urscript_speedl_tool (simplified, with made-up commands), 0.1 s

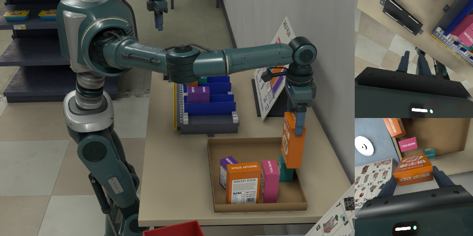R 308 685 1120, 1 100 -1, -1 1 100, 89. L -96 695 1936, 0 100 0, 37 0 -93, 24. Base. Camera 1797, -1 51 86, 100 3 0

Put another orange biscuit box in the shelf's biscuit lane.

right: speedl(in_tool([0.099, 0.241, -0.073, 0.00, 0.00, 0.00]), a=5)
right: rq_move(57)
left: speedl(in_tool([0.000, 0.000, 0.000, 0.00, 0.00, 0.00]), a=5)
left: rq_move(199)
set_base([0.000, 0.000, 0.00])
